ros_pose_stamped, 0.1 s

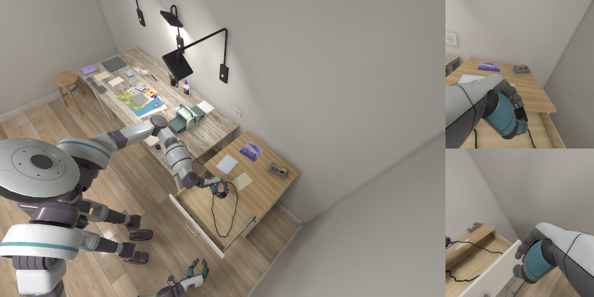R 626 -196 792, 17 82 -55, 98 -20 1, 14, tips 21 41 153, 30 75 155, 6 75 155. L 756 194 892, 56 -48 -67, -65 -76 1, 30, tips 21 -32 154, 30 -82 154, 6 -82 155. Camera 681 -316 2176, 4 56 -83, 100 0 6
right_pose: {position: {x: 0.6265, y: -0.1962, z: 0.7925}, orientation: {x: -0.679, y: -0.559, z: -0.370, w: 0.300}}
right_gripper: {position: 0.0140}
right_thumb: {thumb_x: 0.0214, thumb_y: 0.0410, thumb_z: 0.1532}
right_index: {index_x: 0.0298, index_y: 0.0754, index_z: 0.1548}
right_middle: {middle_x: 0.0059, middle_y: 0.0752, middle_z: 0.1545}
left_pose: {position: {x: 0.7562, y: 0.1936, z: 0.8917}, orientation: {x: 0.860, y: -0.314, z: 0.378, w: 0.141}}
left_gripper: {position: 0.0298}
left_thumb: {thumb_x: 0.0211, thumb_y: -0.0317, thumb_z: 0.1535}
left_index: {index_x: 0.0304, index_y: -0.0816, index_z: 0.1545}
left_middle: {middle_x: 0.0058, middle_y: -0.0824, middle_z: 0.1545}

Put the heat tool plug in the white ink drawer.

right_pose: {position: {x: 0.6265, y: -0.1961, z: 0.7924}, orientation: {x: -0.679, y: -0.559, z: -0.370, w: 0.300}}
right_gripper: {position: 0.0142}
right_thumb: {thumb_x: 0.0215, thumb_y: 0.0407, thumb_z: 0.1532}
right_index: {index_x: 0.0297, index_y: 0.0749, index_z: 0.1552}
right_middle: {middle_x: 0.0059, middle_y: 0.0752, middle_z: 0.1549}
left_pose: {position: {x: 0.7387, y: 0.2027, z: 0.8435}, orientation: {x: 0.867, y: -0.302, z: 0.372, w: 0.137}}
left_gripper: {position: 0.0149}
left_thumb: {thumb_x: 0.0245, thumb_y: -0.0628, thumb_z: 0.1437}
left_index: {index_x: 0.0297, index_y: -0.0617, index_z: 0.1479}
left_middle: {middle_x: 0.0063, middle_y: -0.0712, middle_z: 0.1507}
